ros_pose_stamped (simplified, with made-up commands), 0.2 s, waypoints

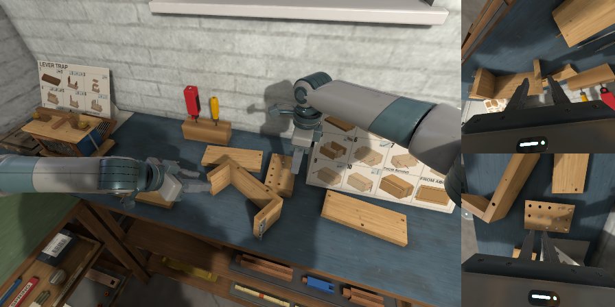R 732 -91 103, -1 0 -100, 100 -5 -1, 19. L 604 172 97, 61 -36 -71, 51 86 0, 50. Base. Camera 226 -61 636, 67 24 -70, 30 -95 -4
right_pose: {position: {x: 0.7317, y: -0.0911, z: 0.1026}, orientation: {x: -0.725, y: -0.688, z: 0.006, w: 0.004}}
right_gripper: {position: 0.0190}
left_pose: {position: {x: 0.6037, y: 0.1722, z: 0.0973}, orientation: {x: 0.242, y: 0.891, z: -0.099, w: 0.370}}
left_gripper: {position: 0.0496}
base: {forward: 0.0000, left: 0.0000, turn_left: 0.000}

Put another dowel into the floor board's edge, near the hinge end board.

right_pose: {position: {x: 0.7761, y: -0.0387, z: 0.0893}, orientation: {x: -0.713, y: -0.701, z: 0.000, w: -0.003}}
left_pose: {position: {x: 0.6040, y: 0.1723, z: 0.0970}, orientation: {x: 0.243, y: 0.891, z: -0.100, w: 0.370}}
